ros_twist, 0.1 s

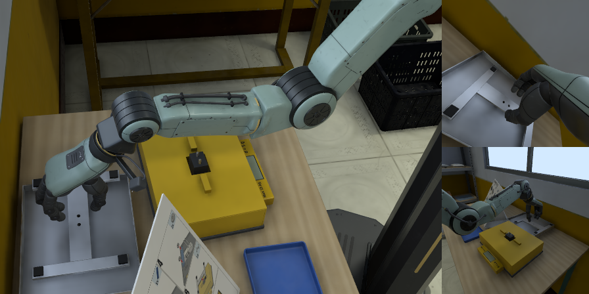R 626 434 77, 5 -9 -100, 86 52 -1, 48, tips 20 23 149, 31 90 150, 8 90 150, -13 48 80. Base. Camera 241 959 951, 14 -66 -74, -95 -30 8

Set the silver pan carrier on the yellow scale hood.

twist: {linear: {x: 0.008, y: -0.002, z: -0.029}, angular: {x: 0.00, y: 0.00, z: 0.00}}
gripper: {position: 0.048}
thumb: {thumb_x: 0.000, thumb_y: 0.000, thumb_z: 0.000}
index: {index_x: 0.000, index_y: 0.000, index_z: 0.000}
middle: {middle_x: 0.000, middle_y: 0.000, middle_z: 0.000}
ring: {ring_x: 0.000, ring_y: 0.000, ring_z: 0.000}
cmd_vel: {linear: {x: 0.000, y: 0.000}, angular: {z: 0.00}}
